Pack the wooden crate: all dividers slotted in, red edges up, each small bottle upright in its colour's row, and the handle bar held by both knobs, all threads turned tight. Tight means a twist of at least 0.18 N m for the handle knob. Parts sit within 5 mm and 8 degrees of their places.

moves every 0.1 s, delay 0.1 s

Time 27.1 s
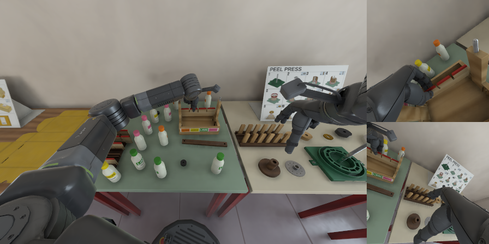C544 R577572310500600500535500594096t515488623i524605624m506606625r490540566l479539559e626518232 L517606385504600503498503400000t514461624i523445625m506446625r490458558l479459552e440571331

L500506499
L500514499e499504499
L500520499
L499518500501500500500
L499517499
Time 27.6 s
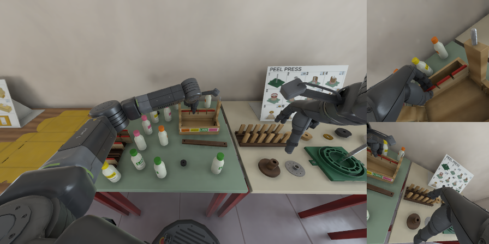C544 R577572310500600500535500594096t515488623i524605624m506606625r490540566l479539559e626518232 L517611385504600503498503400000t514461624i523445625m506446625r490458558l479459552e440573330

L499512499t500495498m500503499
L499507499t500498500i500501500m500501500
Lt500501500i500499500m500499500
L500500499t500501500i500498500
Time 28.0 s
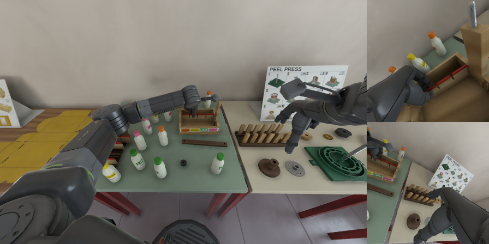C544 R577572310500600500535500594096t515488623i524605624m506606625r490540566l479539559e626518232 L517617385504600504498504400001t514462624i523445625m506446626r490458558l479459552e440576330

L500497499t500502500i500498500m500498500
L500485499t500502500i500497500m500497500
L500471499t500505500i500494500m500494500r500500501l500500501
L499456499t501505500i500495500r500500503e501479504
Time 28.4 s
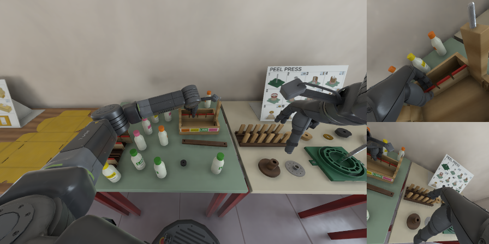C544 R577572310500600500535500594096t515488623i524605624m506606625r490540566l479539559e626518232 L517615385504600504498504400006t514464624i523443625m506443625r490458558l479459552e440575330

L498447499m500496500r500501504l501503503e501474504
L493442497r500500504l501503504e498473503
L488444495r500499503e496473502
L478449492r500500502
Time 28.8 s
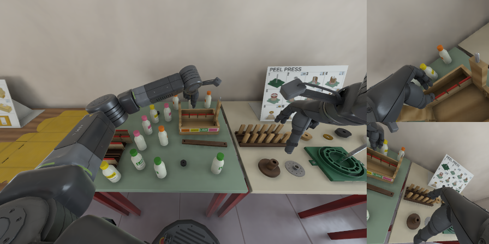C544 R577572310500600500535500594096t515488623i524605624m506606625r490540566l479539559e626518232 L515593384504600504498504400016t515468624i523438625m506438625r490458562l479462556e439563331

L468455489r500500502l500500501
L457466485499500500500
L451478482499500501500r500501501l500499501
L447489481499500501500r500501501
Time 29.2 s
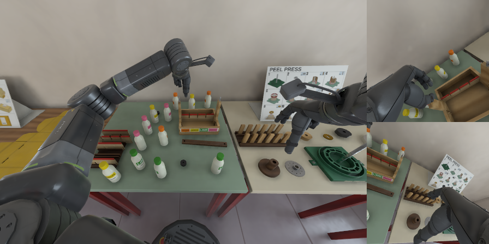C544 R577572310500600500535500594096t515488623i524605624m506606625r490540566l479539559e626518232 L504578380504600504498504400016t515469624i523438625m506438625r490458564l479462558e431558330

L447497481l500499501
L446503481r500501501l500500501e451502474
L446505481499500501500l500500501e451501470
L446505481e453501466
